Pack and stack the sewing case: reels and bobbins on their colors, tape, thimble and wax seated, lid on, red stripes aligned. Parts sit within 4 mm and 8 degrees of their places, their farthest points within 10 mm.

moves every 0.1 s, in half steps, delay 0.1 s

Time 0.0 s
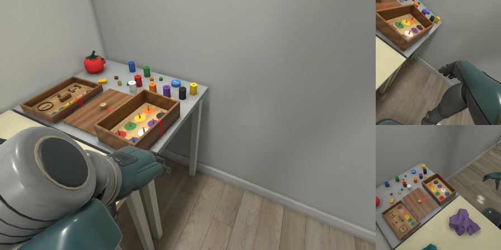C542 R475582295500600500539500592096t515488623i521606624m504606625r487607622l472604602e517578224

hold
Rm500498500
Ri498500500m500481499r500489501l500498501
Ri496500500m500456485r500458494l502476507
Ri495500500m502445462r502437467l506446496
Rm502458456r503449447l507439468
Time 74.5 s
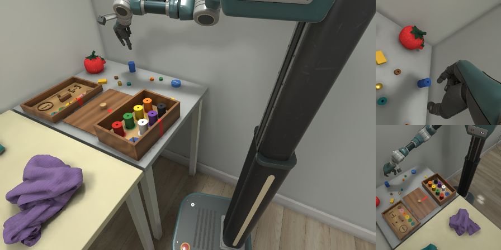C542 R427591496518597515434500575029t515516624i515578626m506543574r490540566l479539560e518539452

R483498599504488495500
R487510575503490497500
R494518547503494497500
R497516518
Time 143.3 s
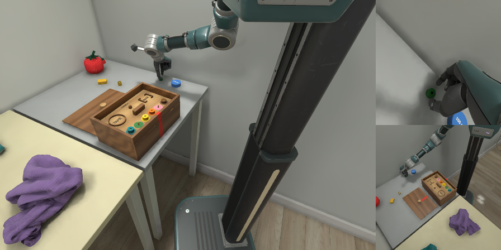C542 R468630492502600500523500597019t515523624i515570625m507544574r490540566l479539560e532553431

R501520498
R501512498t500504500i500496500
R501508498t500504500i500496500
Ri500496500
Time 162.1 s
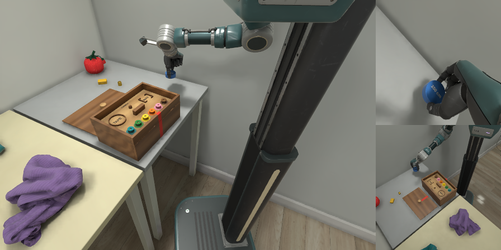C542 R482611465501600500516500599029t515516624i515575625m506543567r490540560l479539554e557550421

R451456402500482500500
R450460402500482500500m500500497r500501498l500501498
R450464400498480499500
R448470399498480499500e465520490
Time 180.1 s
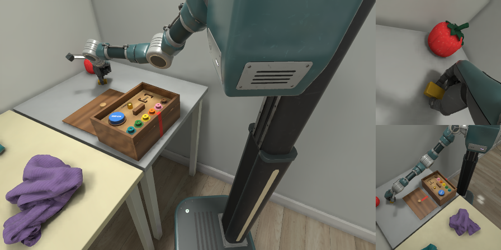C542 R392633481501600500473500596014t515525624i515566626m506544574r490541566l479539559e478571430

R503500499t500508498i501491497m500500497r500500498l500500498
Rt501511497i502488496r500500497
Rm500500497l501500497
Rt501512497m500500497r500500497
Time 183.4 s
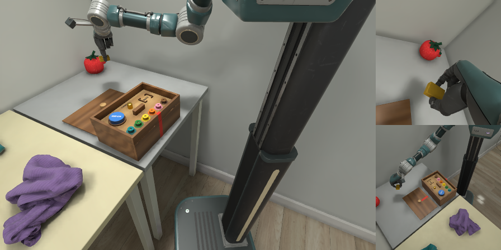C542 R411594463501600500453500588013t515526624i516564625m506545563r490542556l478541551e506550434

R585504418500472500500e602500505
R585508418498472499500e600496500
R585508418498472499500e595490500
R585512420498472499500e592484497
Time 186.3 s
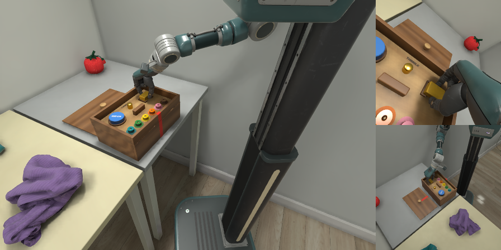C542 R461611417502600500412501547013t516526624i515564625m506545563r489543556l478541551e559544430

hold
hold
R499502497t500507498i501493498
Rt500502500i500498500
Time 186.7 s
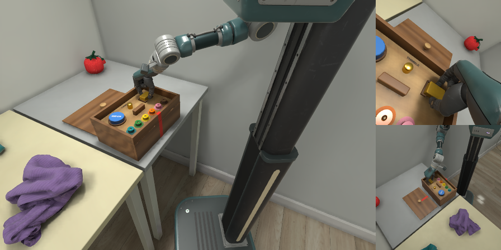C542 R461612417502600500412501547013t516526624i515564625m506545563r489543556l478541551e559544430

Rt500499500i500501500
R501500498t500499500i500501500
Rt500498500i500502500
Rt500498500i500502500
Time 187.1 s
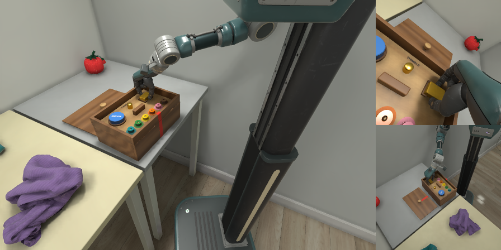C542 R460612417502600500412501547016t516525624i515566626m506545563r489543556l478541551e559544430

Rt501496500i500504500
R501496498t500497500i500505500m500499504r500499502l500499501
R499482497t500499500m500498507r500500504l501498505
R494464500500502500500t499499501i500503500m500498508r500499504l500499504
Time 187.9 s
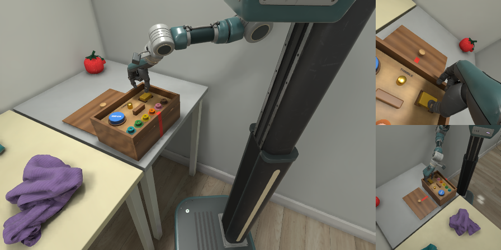C542 R455602418501600500415501553024t515520625i515574626m506544572r490540563l478539556e554546430

R390506511500532500500r500500502l501500502e381556462
R391522512500532500500e380544460
R396538511500530500500l500500502e386534456
R403550510502528501500e394524452
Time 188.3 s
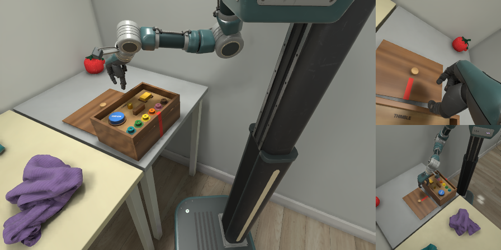C542 R432602420502600499428502570025t515519624i515574626m506543574r490540566l479539558e531558422

R419564508502526501500
R434572508502520501500
R462570504501512503500
R487558501
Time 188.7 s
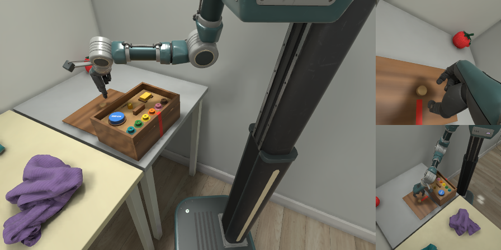C542 R414615422502600500442501582025t515519624i515575626m506543574r490540566l478539559e511561412

R503534499
R504512500500500500500
hold
hold
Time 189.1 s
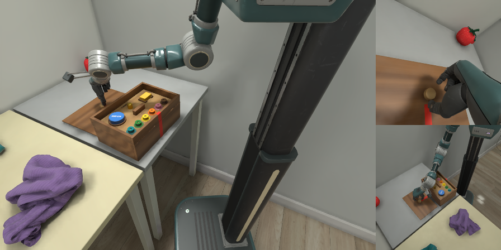C542 R412623422501600500444501583025t515519624i515575626m506543574r490540566l478539559e509562410

hold
hold
R503498497
R505498498
hold
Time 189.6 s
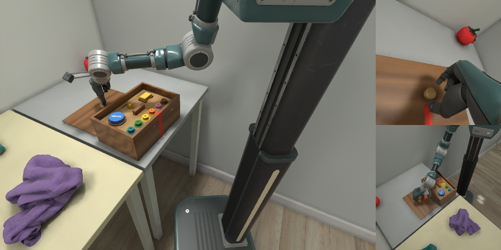C542 R412623422501600500444501583025t515519624i515575626m506543574r490540566l478539559e509562410

R503498499
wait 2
R501512498
R501524498t500502500i500496500
R503530497t500505500i500494500
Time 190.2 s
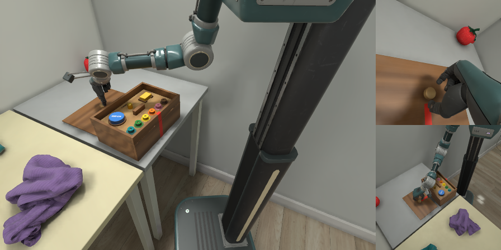C542 R412624422501600500444501583025t515519624i515575626m506543574r490540566l478539559e509562410

R501524498i500494500
R503516499t500504500i500494500
R501510498t500504500i500494500
Ri500494500
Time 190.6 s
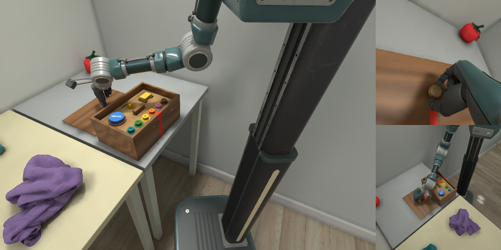C542 R412629422501600500444501583017t515524624i515568626m506543574r490540566l478539559e508562408

Rt500504500i500498499
Rt500504500i500499499
Rt500503499i501493498
Rt501509498i502485497m500500498r500500498l501500498
Rt501515495i503479494m500500497r500500497
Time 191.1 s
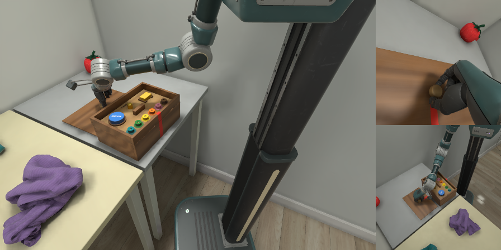C542 R412630422501600500444501583013t515527624i515566625m506544574r490540566l478539559e508562408

R503496499t501518495i503479494m500500497l501501497
R503478499t501519494m500500497r500500497
R503456499t502519494m500500497r500500497l501500498
R500430500t502520494m500500497l500500498e506496518
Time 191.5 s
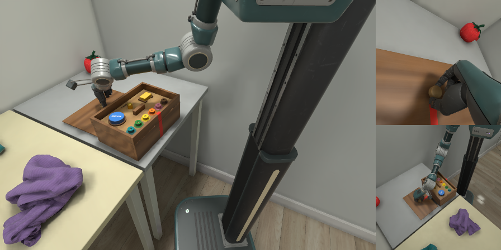C542 R413629422502600500444501583012t515526624i515563626m507544571r490540563l479540556e508562408

R503414499m500500497r500500497l500500498e504496521
R501406498e501494518
R501406498m500500497r500501497l500501498e497494514
R501408498e492494514
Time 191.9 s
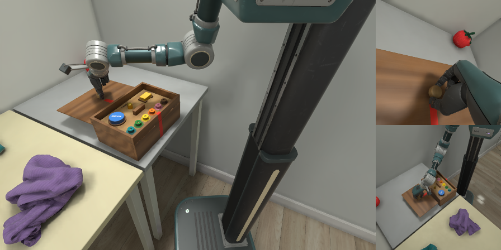C542 R413613422501600500444501583012t515527624i515563626m507544567r490540560l479540554e510562412

R505410498m500500497r500501498l500501498e490496513
R521422485500502500500e503498508
R542436472m500501498r500501498l500501498
R562456460500502500500
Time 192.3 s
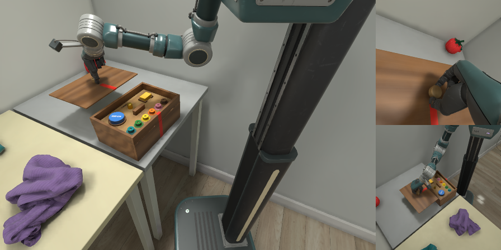C542 R413596422501600500444501583012t515527624i515563626m507544564r490541558l478541552e509561414

R572470456500502500500
R577482454500504500500
R575488453
R575494453
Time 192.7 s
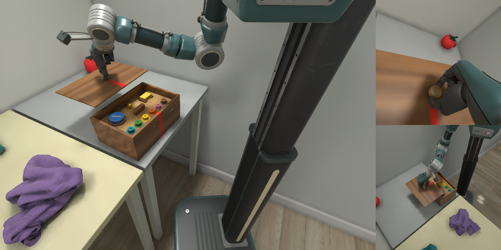C542 R427589413501600500446500584012t515527624i515563626m507545563r490542556l478542550e519562411

R576498451501502498500e561500488
R575502453500504500500e561498488
R575508453500504500500e564494485
R575516453e568492482
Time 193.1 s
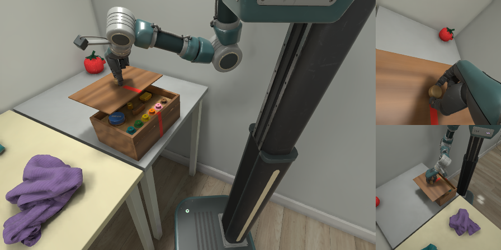C542 R443589404500600500447500585012t515527624i515563626m507545563r490542556l478542550e532562408

R569524457500502500500e565488483
R550532468e550488488
R529536482499502497500e531490493
R512524492e513496499
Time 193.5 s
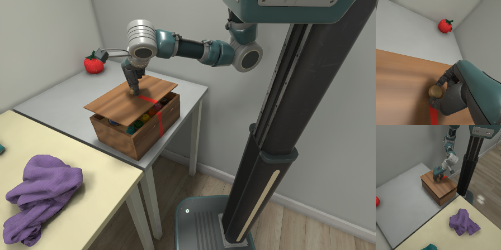C542 R456594396500600500449500586012t515527624i515563626m507545563r490542556l478542550e545560405

hold
hold
hold
hold
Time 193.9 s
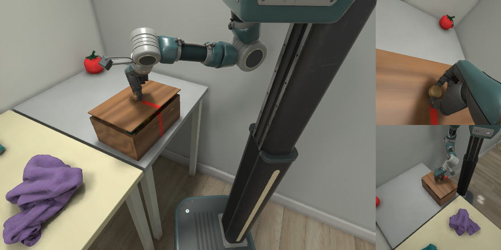C542 R458597395501600500449501586012t515527624i515563626m507545563r490542556l478542550e547560405

hold
R499498497
hold
hold
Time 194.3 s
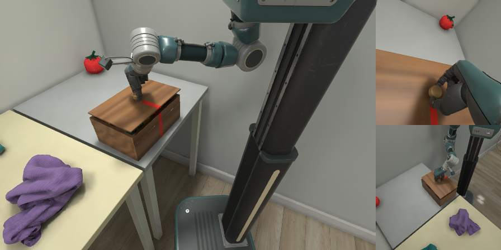C542 R458597395501600500449501586012t515527624i515563626m507545563r490542556l478542550e547560405

hold
R501500498501500503500
R503504499504500506500
R503508499504498506500
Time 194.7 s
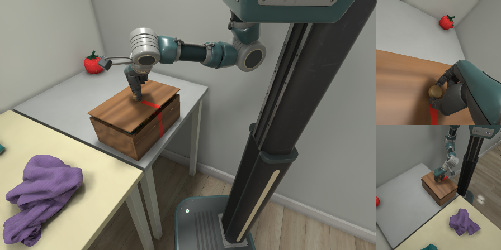C542 R457597395501600500449501586012t515527624i515563626m507545563r490542556l478542550e547560405

R503508499502498505500
R503508499
R503510499502500501500
R501510498
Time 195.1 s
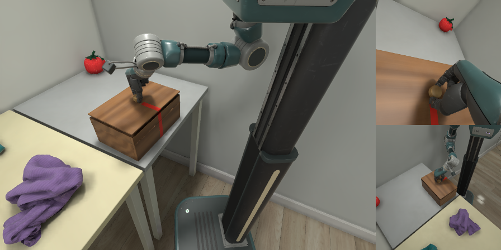C542 R458599395497600502448497586012t515527624i515563626m507545563r490542556l478542550e549559405

R501508498
R501504498
R501500498
hold
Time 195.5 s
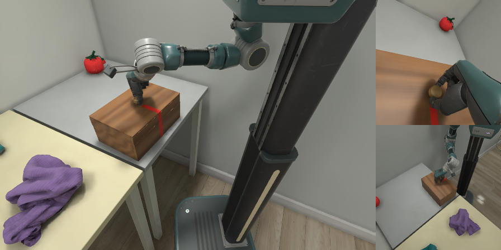C542 R458602396497600502448497586012t515527624i515563626m507545563r490542556l478542550e549559405

hold
R501500498t501510498i502490497r500501500
R501502498t501500500i500499500r500500499
Rt500499500i500501500r500499500
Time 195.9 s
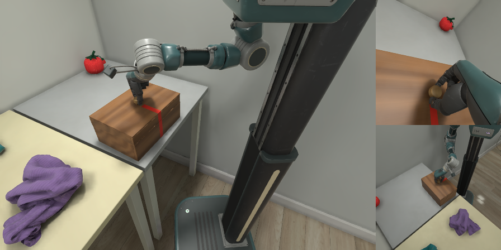C542 R458602396497600502448497586012t515527624i515563626m507545563r490542556l478542550e549559405

R501496498t500499500i500502500r500499500
R501484498t500498500i500502500
R501466498t500497500i500502500
R501444498t500492500i500509499m500499504r500500503l500498503
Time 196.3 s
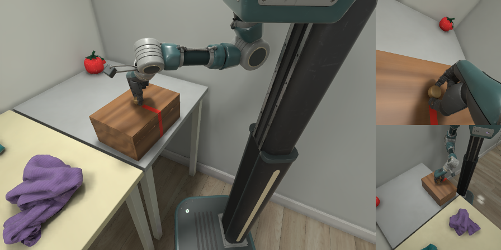C542 R458601396497600502448497586016t515525624i515566626m507545563r490541556l478542550e549559405

R502430496t500488500i500513499r500499504l500499503e485504505
R502434496t500489500i500513499m500500506r500499507l501498506
R501448498t500494500m499500506l501499503
R501470498t500499500i500503500m499500506r500500503l501498503
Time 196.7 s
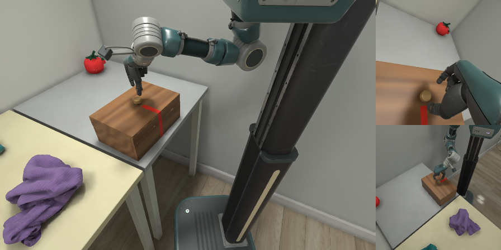C542 R458588395497600502448497586032t515514624i515578625m507544567r490540560l478541554e546560405

Rm500500505r500500502l501499503
Rm500500503r500500502
Rl500500502
Rr500500502
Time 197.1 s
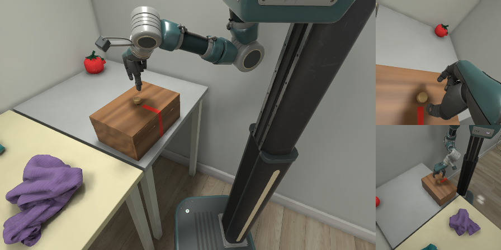C542 R458584395497600502448497586035t515513624i515581625m506544574r490540564l479539558e545560405

Rl500500501
hold
hold
hold
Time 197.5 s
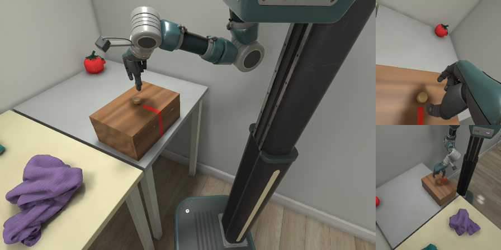C542 R457584395497600502448497586035t515513624i515581625m506544574r490540566l479539559e545560405

hold
hold
hold
hold
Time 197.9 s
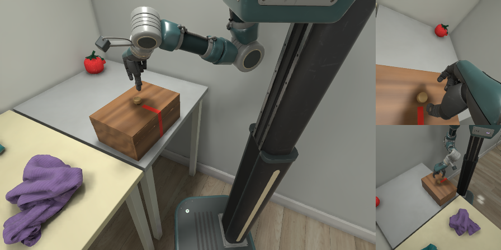C542 R457585395497600502448497586035t515513624i515581625m506544574r490540566l479539559e545560405

done
